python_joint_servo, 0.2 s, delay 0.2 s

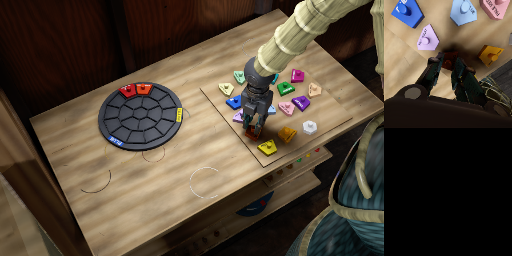R joints 150 8 2 127 -18 -25 85, 582 -243 67, -1 0 -100, -94 -33 1, 28. Torso joints 447. Base. Camera 37 391 1188, 47 -34 -81, -63 -78 -4
arm.servo_j([2.619, 0.131, 0.031, 2.212, -0.321, -0.435, 1.484])
arm.gripper.move(0.028)
torso.move(0.447)
base.move(0.000, 0.000, 0.000)

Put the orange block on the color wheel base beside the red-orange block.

arm.servo_j([2.583, 0.118, 0.027, 2.218, -0.318, -0.389, 1.486])
